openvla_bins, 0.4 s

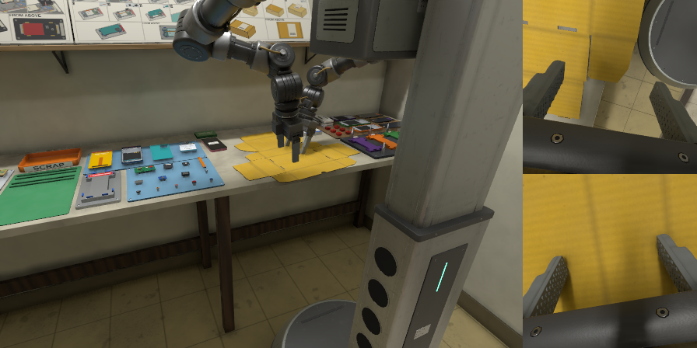R 137 -110 1244, -30 92 24, -56 -37 74, 90. L 84 -73 971, 7 79 61, 41 54 -74, 86. Base. Camera 463, 1 -90 -44

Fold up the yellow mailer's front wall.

126 138 108 127 143 134 207 161 158 142 137 117 148 135 128 128 128
